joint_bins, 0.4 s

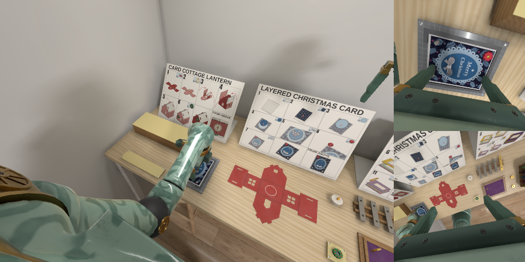R joints 90 -17 42 44 55 164 100, 604 -215 418, 0 0 -100, -17 -99 0, 110. L joints 23 -7 5 79 31 -120 127, 467 221 24, 2 1 -100, 100 -1 2, 109. Torso joints 440. Base. Head 29 46. Camera 107 39 659, 61 33 -72, 48 -88 0

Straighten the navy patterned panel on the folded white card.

128 128 128 128 128 128 128 255 126 126 127 130 127 128 129 255 128 128 128 128 128 128
